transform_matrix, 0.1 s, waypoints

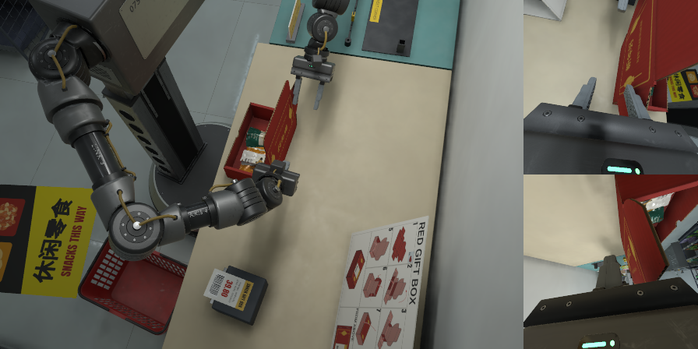R 501 -110 164, -11 72 -69, -99 -15 1, 0. L 466 90 169, 11 -70 -71, -99 -15 -1, 51. Base. Camera 776 -540 1288, -26 31 -91, 88 47 -9
right matrix: 0.097 -0.989 -0.111 0.501 -0.680 -0.147 0.718 -0.110 -0.727 0.006 -0.687 0.164; gripper: 0.000
left matrix: 0.101 -0.989 0.110 0.466 -0.702 -0.149 -0.696 0.090 0.705 -0.007 -0.710 0.169; gripper: 0.051
base: 0.000 0.000 0.000

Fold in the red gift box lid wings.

right matrix: 0.098 -0.989 -0.109 0.501 -0.680 -0.146 0.718 -0.109 -0.727 0.004 -0.687 0.165
left matrix: 0.113 -0.989 0.096 0.438 -0.773 -0.148 -0.616 0.119 0.624 -0.005 -0.781 0.163; gripper: 0.050
base: -0.001 0.000 0.000
